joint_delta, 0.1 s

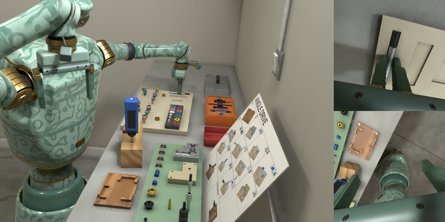R joints 154 64 -100 112 -117 151 -157, 378 -316 312, 1 0 -100, -53 -84 0, 110. L joints 143 107 -123 105 123 -122 59, 346 572 34, 0 0 -100, 28 -96 0, 11. Torso joints 225. Base. Camera 904 -939 631, -35 85 -40, 92 40 4

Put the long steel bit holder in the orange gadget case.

L497499507501507493504489 B500500500
